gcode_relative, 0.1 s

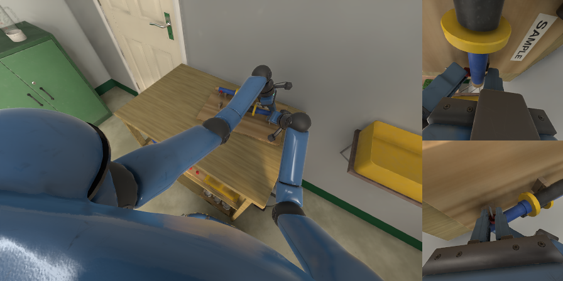R 683 -39 855, 62 33 -71, -11 93 34, 15. L 743 -33 866, 19 -46 -87, 98 6 19, 0. Base. Camera 96 28 1437, 51 22 -83, 40 -92 0

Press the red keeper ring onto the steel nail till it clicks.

T1 G91 G1 X2.1 Y-0.2 Z1.1 A0.1 B-0.2 C-0.2 S6.0
T2 G91 G1 X-2.1 Y-0.5 Z-1.3 A0.0 B0.4 C-0.2 S0.0
